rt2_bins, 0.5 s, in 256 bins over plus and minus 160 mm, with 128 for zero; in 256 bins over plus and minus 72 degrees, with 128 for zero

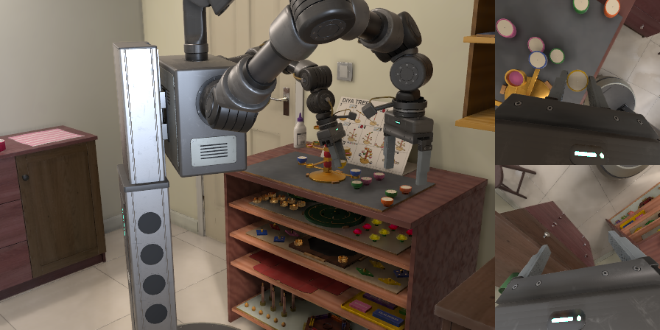R 382 -495 271, 0 0 -100, 0 100 0, 110. L 538 93 111, 24 -28 -93, -76 -65 0, 37. Base. Camera -263 -1435 619, 29 91 -29, 95 -30 -2

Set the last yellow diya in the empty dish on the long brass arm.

0 128 128 128 128 128 128 0 80 184 131 127 127 149 182 128 128 128
